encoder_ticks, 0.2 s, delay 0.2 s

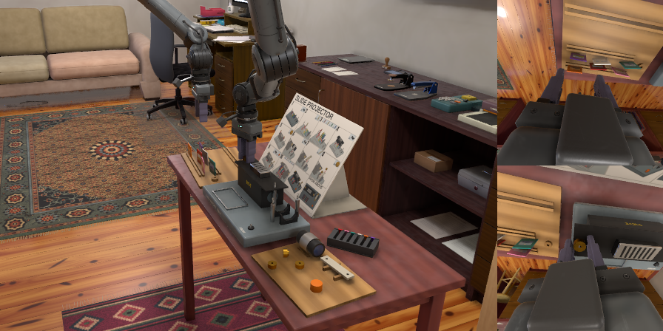R joints 18 -1 -70 61 -38 -63 97, 260 79 120, 0 0 -100, 13 -99 0, 28. L joints 8 62 -56 94 -45 -30 82, 267 398 171, 0 0 -100, -27 -96 0, 59. Torso joints 728. Base. Camera -540 -1175 718, 50 77 -39, 84 -54 1
2250,2035,1251,2742,1612,1330,3153,28,2141,2758,1416,3115,1533,1707,2976,59,728,0,0,2048

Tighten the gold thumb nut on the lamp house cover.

2369,2014,1083,2700,1480,1454,2851,28,2141,2758,1416,3115,1533,1707,2976,59,729,0,0,2048
